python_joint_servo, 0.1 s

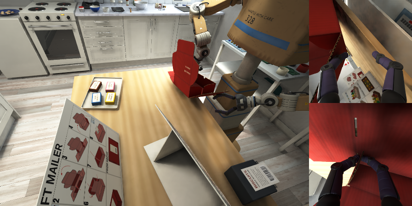R joints 71 7 -113 88 -61 -41 83, 392 -115 868, 38 -3 -92, 7 100 0, 0, tips 0 -8 145, 0 7 145. L joints -15 46 -42 112 5 -12 5, 318 179 901, 68 -54 -50, -16 56 -82, 61, tips 0 38 147, 0 -39 147. Torso joints 639. Base. Camera 859 628 1465, -25 -67 -70, -96 28 6
right.servo_j([1.232, 0.130, -1.967, 1.534, -1.067, -0.712, 1.441])
right.gripper.move(0.000)
right.move_thumb(0.000, -0.008, 0.145)
right.move_index(0.000, 0.007, 0.145)
left.servo_j([-0.269, 0.794, -0.727, 1.956, 0.092, -0.207, 0.084])
left.gripper.move(0.061)
left.move_thumb(0.000, 0.038, 0.147)
left.move_index(0.000, -0.039, 0.147)
torso.move(0.639)
base.move(0.000, 0.000, 0.000)

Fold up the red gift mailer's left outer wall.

right.servo_j([1.231, 0.125, -1.967, 1.528, -1.064, -0.708, 1.436])
right.gripper.move(0.001)
right.move_thumb(0.000, 0.009, 0.137)
right.move_index(0.000, -0.015, 0.133)
left.servo_j([-0.216, 0.753, -0.734, 1.927, 0.066, -0.156, 0.083])
left.gripper.move(0.062)
left.move_index(0.000, -0.040, 0.146)
